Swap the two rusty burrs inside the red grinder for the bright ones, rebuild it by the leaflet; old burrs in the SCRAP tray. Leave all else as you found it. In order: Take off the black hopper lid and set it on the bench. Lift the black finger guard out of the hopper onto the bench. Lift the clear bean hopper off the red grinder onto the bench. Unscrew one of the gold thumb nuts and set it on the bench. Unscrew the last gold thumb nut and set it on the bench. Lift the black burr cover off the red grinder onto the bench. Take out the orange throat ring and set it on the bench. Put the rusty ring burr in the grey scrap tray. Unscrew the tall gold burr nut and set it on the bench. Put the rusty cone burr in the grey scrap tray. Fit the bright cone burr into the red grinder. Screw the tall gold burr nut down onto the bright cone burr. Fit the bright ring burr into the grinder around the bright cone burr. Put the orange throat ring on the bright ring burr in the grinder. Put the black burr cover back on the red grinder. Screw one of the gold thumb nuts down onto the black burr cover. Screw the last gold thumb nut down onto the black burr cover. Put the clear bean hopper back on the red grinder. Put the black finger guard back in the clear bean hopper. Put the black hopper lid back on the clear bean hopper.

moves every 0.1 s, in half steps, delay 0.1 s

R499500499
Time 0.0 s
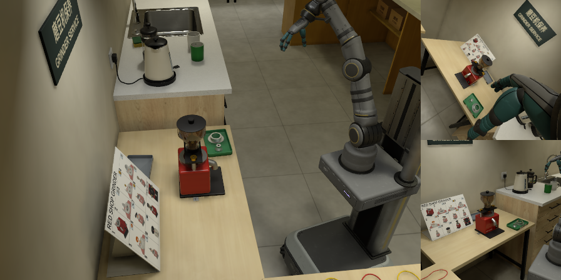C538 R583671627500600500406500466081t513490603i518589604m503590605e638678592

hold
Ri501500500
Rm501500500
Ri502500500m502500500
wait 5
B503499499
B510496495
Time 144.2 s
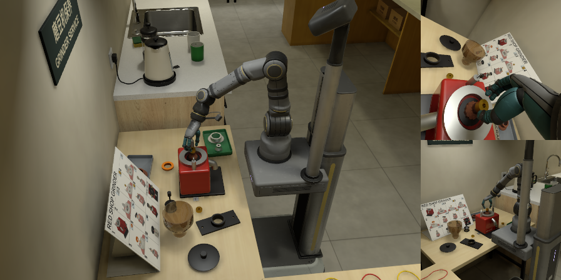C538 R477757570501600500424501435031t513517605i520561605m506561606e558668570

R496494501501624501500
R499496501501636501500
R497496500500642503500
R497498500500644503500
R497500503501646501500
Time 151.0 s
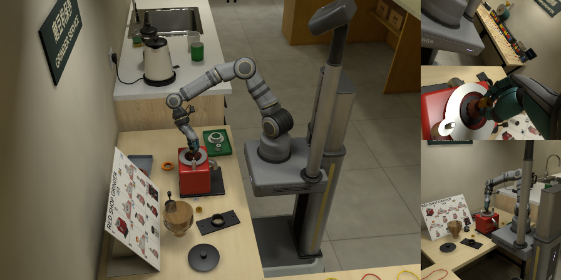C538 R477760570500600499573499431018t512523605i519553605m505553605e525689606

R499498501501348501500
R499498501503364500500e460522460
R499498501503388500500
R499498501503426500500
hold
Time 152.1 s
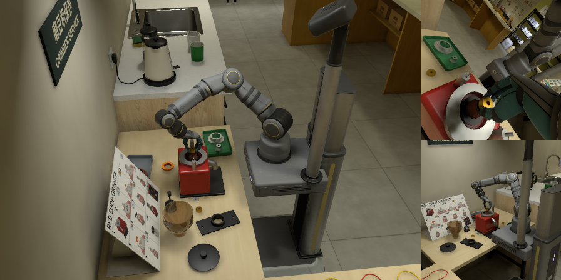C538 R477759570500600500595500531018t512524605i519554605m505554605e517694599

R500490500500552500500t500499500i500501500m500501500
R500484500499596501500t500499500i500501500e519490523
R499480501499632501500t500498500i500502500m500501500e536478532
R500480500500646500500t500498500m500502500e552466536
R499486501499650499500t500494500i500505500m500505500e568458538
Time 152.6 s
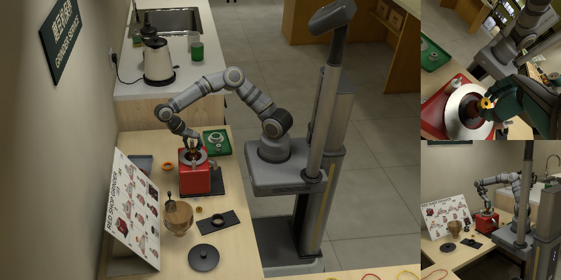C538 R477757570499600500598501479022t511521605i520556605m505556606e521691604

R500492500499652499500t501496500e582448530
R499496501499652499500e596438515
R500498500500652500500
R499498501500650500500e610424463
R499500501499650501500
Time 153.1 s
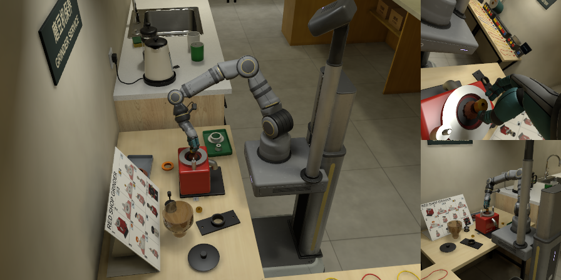C538 R477756570500600500528500404031t512517605i520561605m505561606e540679606

R497500500499648501500e605428384
R500502500500646500500
R500504503499642499500e575466275
R498506504500640500500e564500263
R496504504500640500500
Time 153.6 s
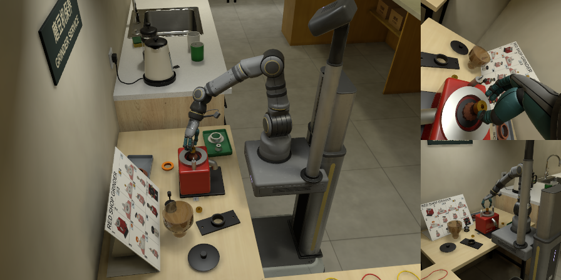C538 R477756570501600500431501428031t512517605i520561605m505561606e558668571

R497498503501644501500
R499496501500646503500
R497496500500646503500
R497498500500646503500
R497502503500648500500
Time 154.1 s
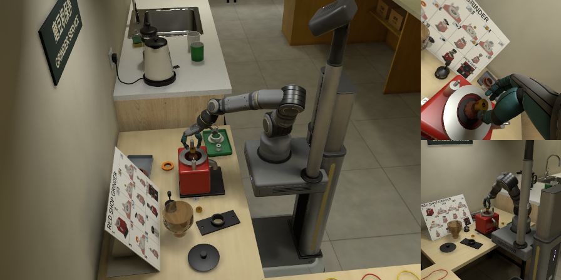C538 R477756570501600499402501521031t512517605i520561605m505561606e569691528

R498502504501650501500
R498502504501652501500
R498502504501654501500e405624471
R498500504500654500500
R500500503500652500500e375558515
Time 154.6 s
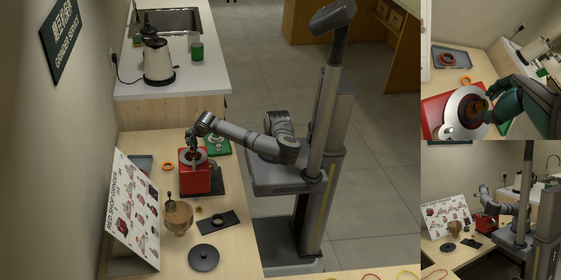C538 R476756570500600500471500596031t512517605i520561605m505561606e555723514

R500500503500652500500
R501502501500652500500e381476548
R500506503499652499500e390424567
R500506503499652499500e405392583
R500508503500650500500e417388596
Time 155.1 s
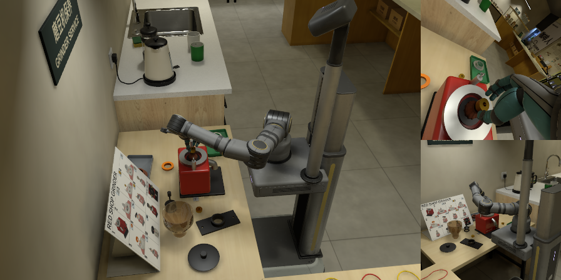C538 R477757570500600500571500571031t512517605i520561605m505561606e531717524

R500510500500638500500e436404595
R500510500500620500500e453426582
R500508500500586500500e471458554
Re485480528
hold
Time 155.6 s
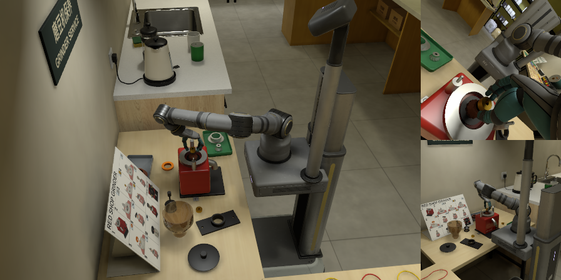C538 R477759570500600500600500492031t512517605i520561605m505561606e521704539

hold
hold
Rt500502500i500499500m500499500
Rt500506500i500495500m500494500
hold
Rt500506500i500495500m500494500
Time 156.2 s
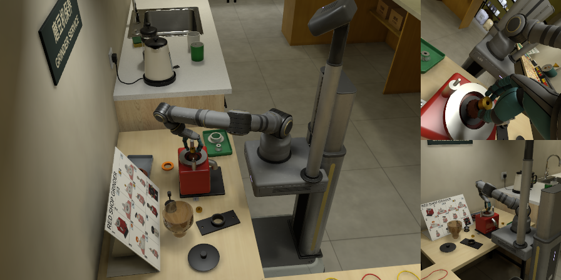C538 R477759570500600500599500488023t512521605i520557605m505556606e521703539

Rt501500500i500495500m500494500
Ri500495500m500499499
Rt500506498i500498499m500497498
Rt501515496i499495498m500493497
R499500501t501521494i499492497m500490496
R499500501500482500500t501516496i499493498m500492497
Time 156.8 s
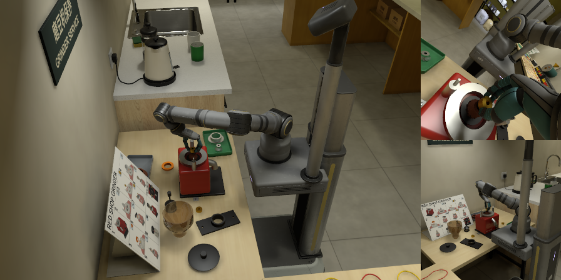C538 R477759570500600500599500488018t513523604i520554605m506554605e521703539

R500500503500454500500
R500500503500416500500m499492497
R500500503500382500500
R500500503500360500500
R499498501500348500500e601462456
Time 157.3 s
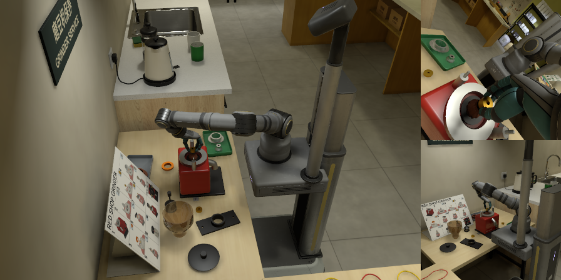C538 R477759570500600500589500545018t513524604i520554605m505554605e529701534

R499498501500344500500
R499498501501344499500
R497498503501344499500t501516495i499492498
R497498503501344499500t501518494m500491496
R497498503500346500500t502520493i498491497m500490496
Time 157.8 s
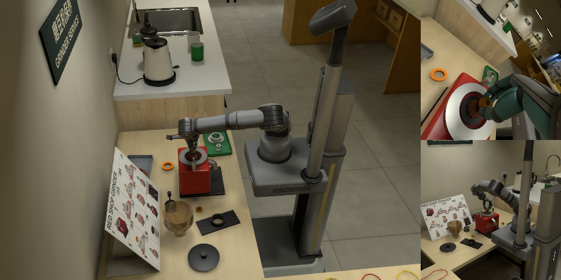C538 R477759570500600500500500600018t512524604i521554605m505554605e553688532

R497498503500346500500t502521493i498491497
R496498501500348503500m500490496
R497498500500352503500t502522492
R497500500499368501500
R497502500500400500500e509462615
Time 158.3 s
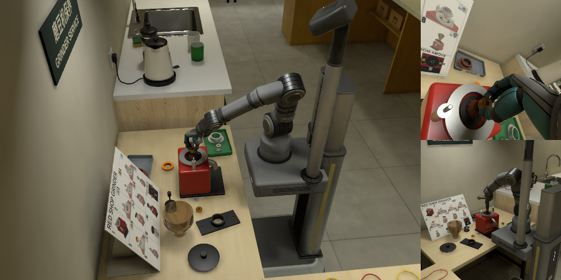C538 R477759570500600500412500548017t513524604i520554605m505553605e568671556

R497500500500428500500
R497500500501446501500
R497500500500452500500
R497500500500452500500
R497500500501452499500
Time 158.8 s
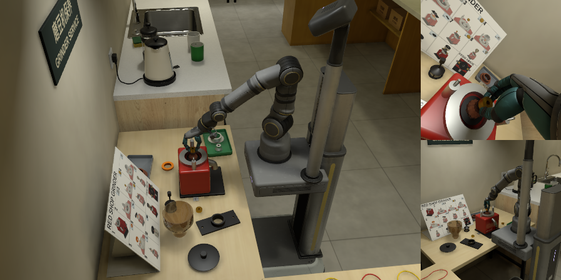C538 R477759570500600500400500506017t512524604i520554605m505554605e567668571

R497500500500446500500
R497500500500440500500
R497500500499432501500
R497498500499430501500
R497500500499414501500
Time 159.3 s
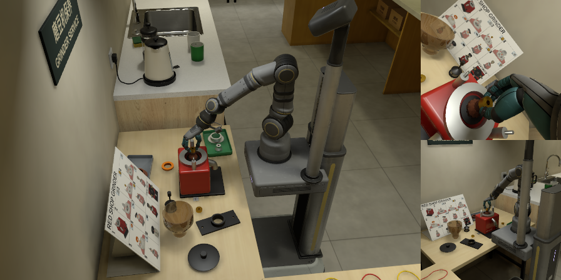C538 R477759570500600501407500464017t513524604i520554605m505554605e564668574

R497500497499388499500
R497500497499364499500e414516613
R497500497499350499500e408536654
R499496499497344500500
R499494501496338501500e400574639
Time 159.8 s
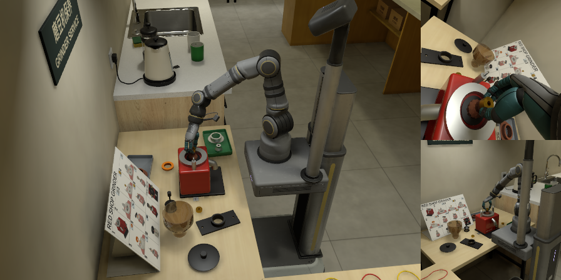C538 R477760570501600501471501404017t512523604i520552605m505553605e548672595

R499496501497342500500
R499498501500344500500e391578544
R499498501500344500500
R499496501500344500500
R500496503501344499500
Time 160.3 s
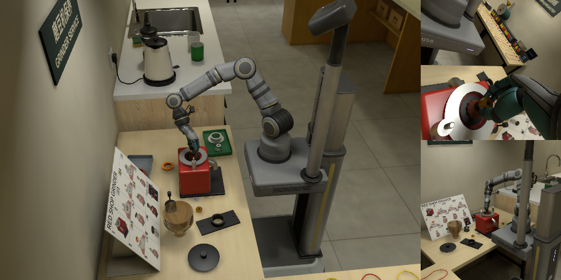C538 R477760570500600499573500432017t513523604i520553605m505553605e527688606

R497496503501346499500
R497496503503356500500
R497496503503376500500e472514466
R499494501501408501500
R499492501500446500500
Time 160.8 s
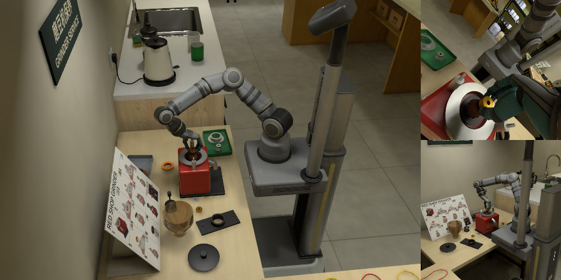C538 R477760570500600500598500521017t513524604i520553605m505553605e517694600

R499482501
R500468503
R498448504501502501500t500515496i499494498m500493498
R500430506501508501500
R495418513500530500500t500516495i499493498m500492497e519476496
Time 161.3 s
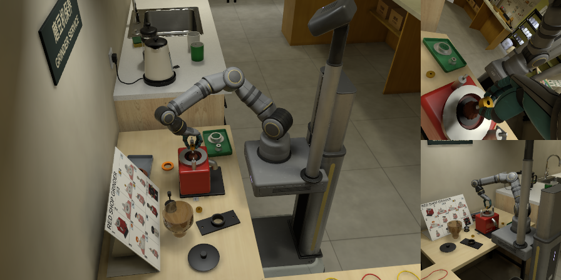C538 R477753570500600500595500530018t512524604i520554605m506554606e518692599

R493416525500562500500t501518494i498492497m499491496e523478504
R489430538500592500500t502520493i498491497m499489495e523484516
R486456546500608500500i498490497e527490529
R483484549500616500500e530490538
R484506550499620499500e537488540
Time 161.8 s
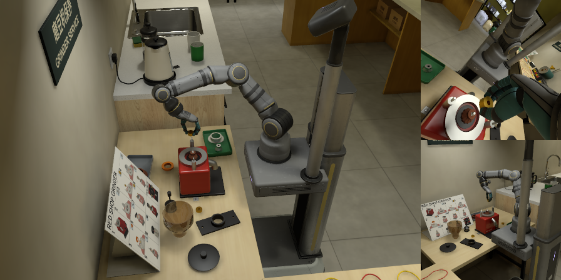C538 R474740577499600500596501472017t512524604i520554605m505554606e523689603

R483518552499620499500e545484540
R482526555500620500500e554482537
R481530559500620500500e558484542
R479536566500620500500e562486543
R475542578500616500500e558490539
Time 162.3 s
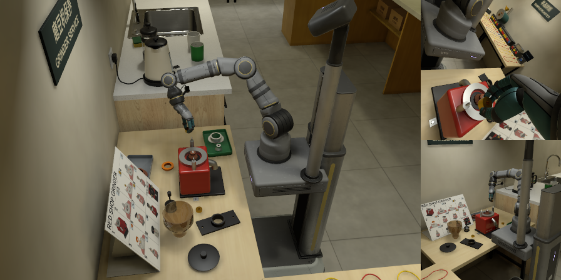C538 R471746588500600500541500409017t512524604i520554605m505553606e534686611

R470554597500610500500e548500540
R468574601500596500500e534516545
R471602592500574500500e516536553
R478624570500550500500e503556560
R484640548501530501500
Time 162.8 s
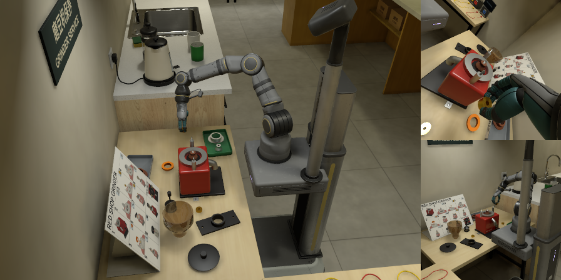C538 R465762607501600500478500403017t512524604i520554605m505553606e540690621

R490650528501518501500
R495654515501510501500e480584552
R497650508e474588543
R498640504e473586533
R500620500e475572520
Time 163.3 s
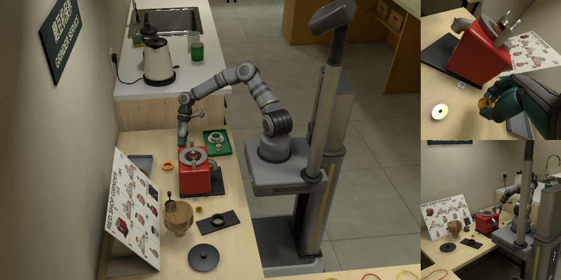C538 R464793611500600500469500405017t512524604i520554605m505553606e536707631

R500594497t503520493e478556512
R500562497e484538507
R500534500e491520503
Rt503517494i499491497m500491496
Rt502515495i499492497m500493497
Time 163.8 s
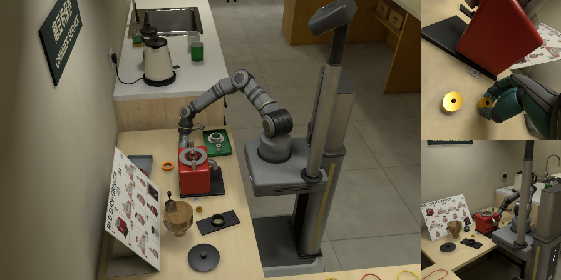C538 R464806611500600500469500405017t512524604i520554605m505553605e533714633

Rt502518494i498491497m500492497
Rt502520493i498491497
Rt502516495i498492498m500493498
R500502500t501505499i500497499m500498499
Rt500499500i501500500m500501500
Rt500499500i500501500m500501500
Rt500498500i500502500m500502500
Rt500498500i500503500m500502500
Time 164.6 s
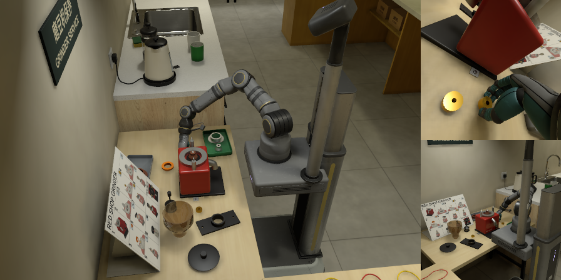C538 R464806611500600500469500405021t513522604i521555605m505554605e533715632

Rt500495500i500506500m500507500
Rt500492500i500509500m500510500
Ri499507500
Ri499505500
hold
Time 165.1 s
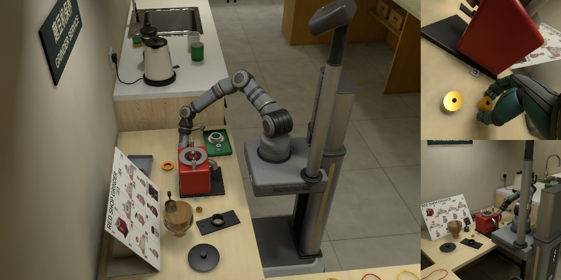C538 R464806611500600500469500405038t512514604i520564605m505564605e533715632

R500488500
R500470500
R500446500
R499424501
R499400499500502500500
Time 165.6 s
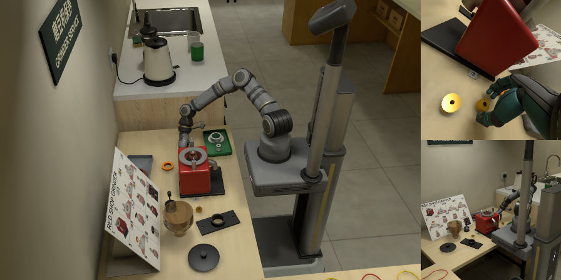C538 R464801611500600500469500405040t512513604i520566605m505565605e535710632

R502378496500504500500e531426477
R503360489500510500500e538414470
R506352480499516499500e545408461
R510352466499526499500e556406451
R515358451499538499500e565400434
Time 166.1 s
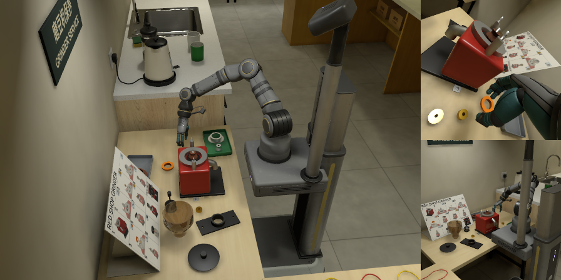C538 R464775609500600500463500407040t512513604i520566605m505565605e543693626

R521368431499554501500e577392409
R527382412499570501500
R530410406499574501500
R528444419499564499500
R522474436499552499500e544454386
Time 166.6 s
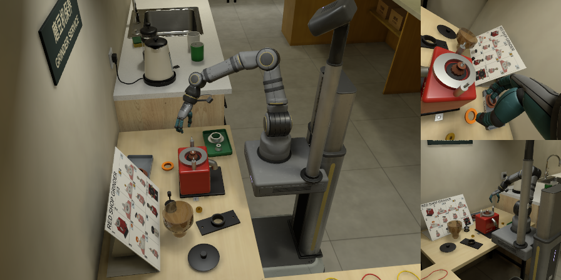C538 R469749594499600500428499430040t512513604i520566605m505565605e559672601

R517488448499544496500e540476425
R516490450499542499500e545490463
R517488448499542499500
R521494437500550500500
R524504423500562500500
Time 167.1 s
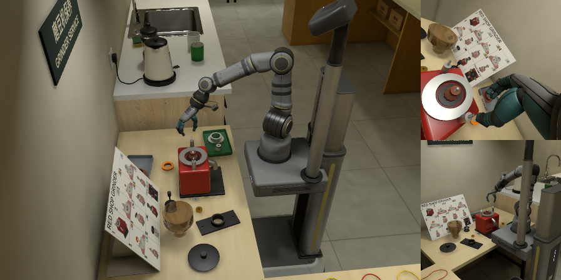C538 R473746582500600500410500457040t512513604i520566605m505565605e568669591

R523520422500562503500
R515536440500546503500
R508542465499526501500
hold
R500514494
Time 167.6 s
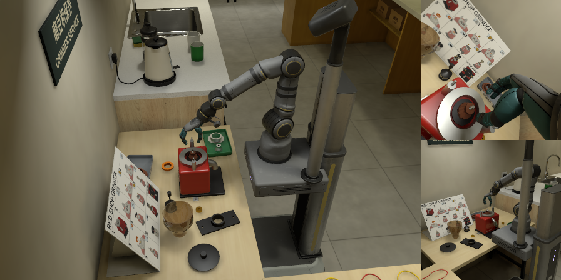C538 R477752570500600501401500489040t512513604i520566605m505565605e571668583

hold
hold
R500500500
R500502500t500503500i500498500m500498500
R499522501500502500500t500505500i500495500m500495500
R499544501t500505500
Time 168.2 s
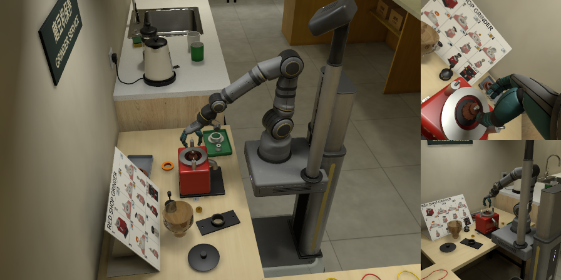C538 R477753570500600500401500490038t512514604i520565605m505564605e570668583

R499560501t500505500i500496500m500495500
R500562503500502500500t500504500i500496500m500495500
R499544501t500504500i500496500m500495500
Rt500504500i500496500m500495500
R499508501t500504500i500496500m500495500
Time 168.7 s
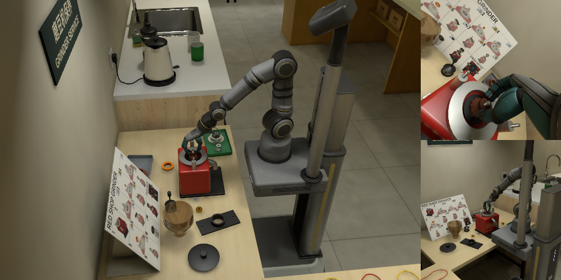C538 R477764570500600500400500491024t513521604i520558605m505556605e563668581

Rt500504500i500496500m500495500
Rt500502500i500496500m500501500
Rt500500499i500500501m500499500
Rt500507498i500498499m500496498
Rt501512496i499496498m500493497
R497502500t501512497i499495498
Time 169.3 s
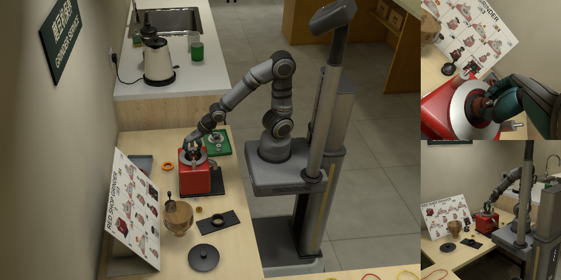C538 R477764570500600500400500491018t513524604i520554605m505554605e563668581

hold
Rm500494498
hold
hold
hold
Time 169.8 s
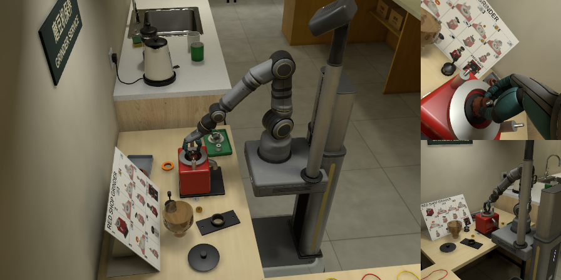C538 R477764570500600500400500491017t513524604i520554605m505553605e563668580

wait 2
R499498501
R499482501
R499464501
R499440501
R499422501
R496404501
R488396505t501512497i499495499
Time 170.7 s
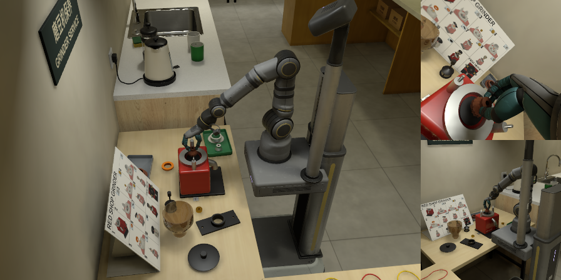C538 R477755570500600500400500491017t513524604i520554605m505553605e571668583

R460418521499496499500t501513496i499494498m500493497
R428458537499494499500t501515496i499493498m500492497
R402514550499492499500t501516495i499492498m500491497
R392556554500492500500
R390582558501492501500
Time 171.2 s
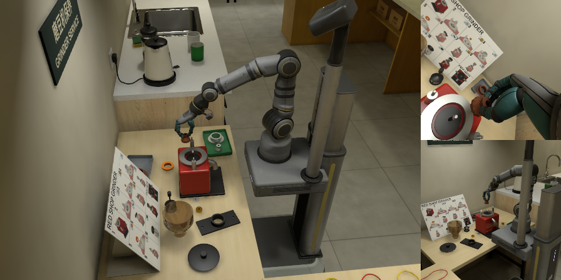C538 R466744576501600499401501488016t513525604i520554605m506553605e560668581

R390590558503492503500
R392594560503492503500
R393594558501492501500
R393596558499492501500
R393596558499492501500
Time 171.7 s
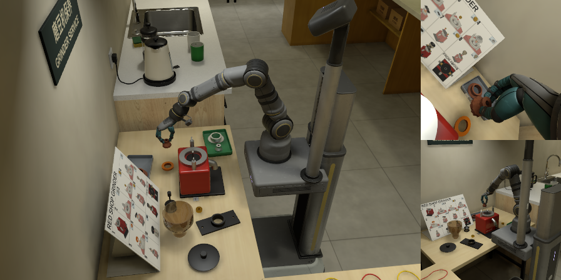C538 R443762587501600501402501482016t513525604i520554605m506553606e530678575

R395596557499492501500
R396596556499492501500
R402594553500492503500
R409592549500494503500
R429580538500494503500
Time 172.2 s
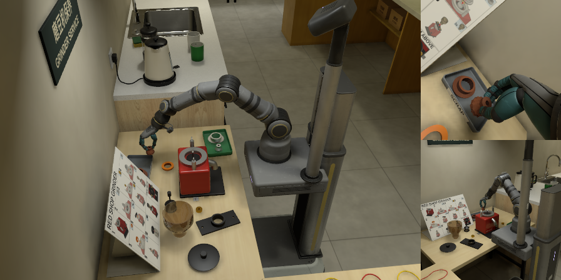C538 R422782598501600500403501475016t513525604i520554605m506553606e509700583

R451566527
R475542515
hold
hold
hold
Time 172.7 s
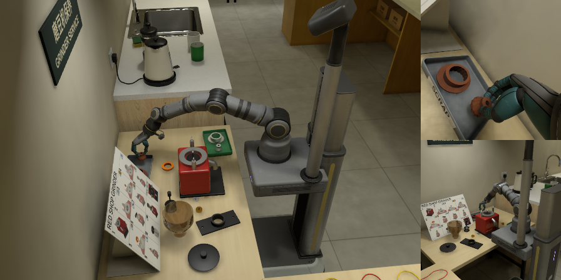C538 R414792603500600500404500473016t513525604i520554605m506553606e504711587

hold
hold
hold
R500496503
hold
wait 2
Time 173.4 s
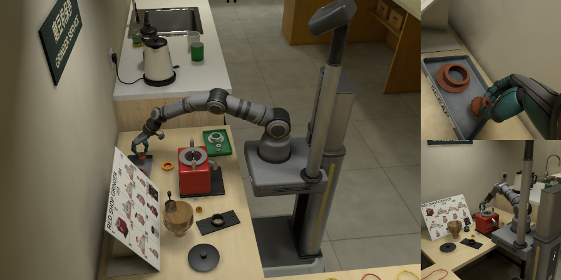C538 R414792603500600500404500474016t513525604i520554605m506553606e504711587

hold
R501518499
R503538497
R503554497
R503552497
R501534499
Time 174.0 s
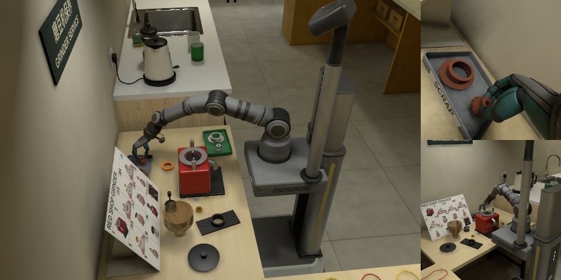C538 R414799603500600500404500473016t513525604i520554605m506553606e503715588

hold
hold
R500500500
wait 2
Rt500508498i499496499m500495498
Rt500501500i500500501m500499500
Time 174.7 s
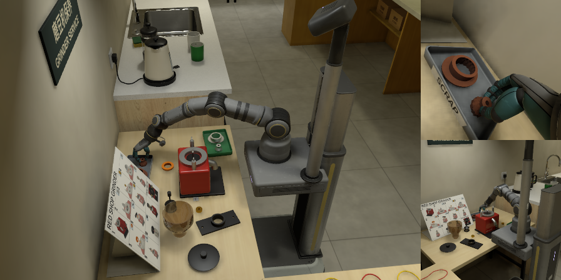C538 R414801603500600500404500474016t513525604i520554605m506553605e502716588

R500498500t500499500i500501500m500501500
Rt500499500i500502500m500502500
Rt500498500i500502500m500502500
Rt500498500i500503500m500503500
Rt500492500i500508500m500510500
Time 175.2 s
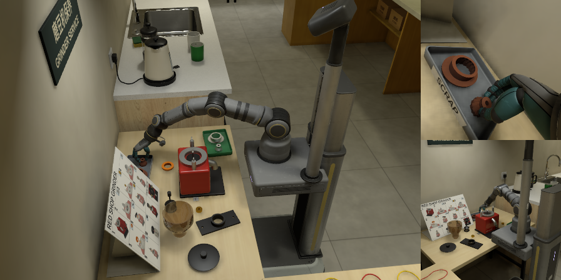C538 R414801603500600500404500474022t513522604i520556606m506556606e502716588

Rt500492500i500509500
Rt500493500
hold
hold
R500480500
